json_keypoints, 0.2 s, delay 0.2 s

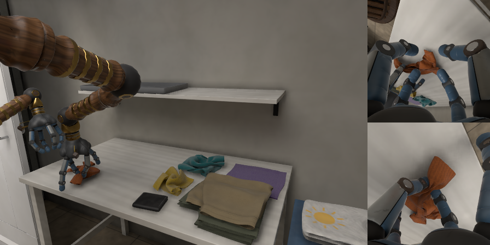R 599 168 42, 9 2 -100, -12 99 0, 3, tips 0 -9 180, 115 0 177, 0 14 180, -115 0 177. L 626 413 124, -7 -37 -93, 16 91 -38, 60, tips 0 39 179, 40 0 179, 0 -40 179, -39 0 179. Base. Camera -96 -759 545, 85 46 -25, 47 -88 -3
{"right": {"points": [587.5, 166.0, 161.3, 600.0, 156.2, 41.8, 597.2, 179.4, 41.9], "thumb": [0.0, -9.4, 180.2], "index": [115.0, 0.2, 177.1], "middle": [-0.1, 13.6, 180.3], "ring": [-115.0, 0.0, 177.1]}, "left": {"points": [634.4, 457.5, 235.4, 632.5, 449.1, 109.2, 620.0, 376.4, 139.5], "thumb": [0.0, 39.5, 178.7], "index": [40.1, -0.2, 178.6], "middle": [-0.4, -39.9, 179.0], "ring": [-39.4, 0.0, 178.8]}, "base": [0.0, 0.0, 0.000]}

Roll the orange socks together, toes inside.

{"right": {"points": [601.3, 164.8, 204.6, 609.1, 159.8, 84.6, 606.4, 179.6, 85.2], "thumb": [0.0, 9.9, 168.4], "middle": [-0.2, -12.7, 163.5], "ring": [-115.1, 0.0, 177.0]}, "left": {"points": [634.2, 457.5, 235.5, 632.1, 449.1, 109.3, 619.8, 376.3, 139.6], "index": [40.2, -0.2, 178.6], "middle": [-0.4, -40.0, 179.0], "ring": [-39.6, 0.0, 178.8]}}
